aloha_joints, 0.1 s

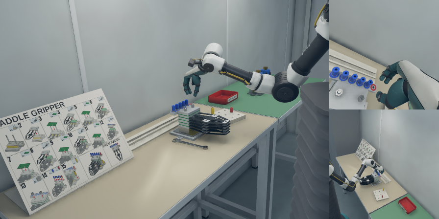R joints 21 22 95 -5 -83 40, 526 -431 1021, 8 -5 -100, 73 -67 9, 27, tips 15 26 124, 24 68 125, 6 68 125, -10 41 62, -22 40 56. Torso joints 463. Base. Camera 383 853 1394, 20 -92 -33, -98 -19 -7
[0.361, 0.378, 1.657, -0.092, -1.446, 0.701, 0.28, 0.015, 0.026, 0.124, 0.024, 0.068, 0.125, 0.006, 0.068, 0.125, -0.010, 0.041, 0.062, -0.022, 0.040, 0.056, 0.463, 0.000, 0.000, 0.000]

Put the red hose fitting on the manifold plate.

[0.225, 0.516, 1.752, -0.037, -1.501, 0.895, 0.28, 0.015, 0.027, 0.124, 0.024, 0.068, 0.125, 0.006, 0.068, 0.126, -0.010, 0.041, 0.063, -0.022, 0.040, 0.058, 0.463, 0.000, 0.000, 0.000]
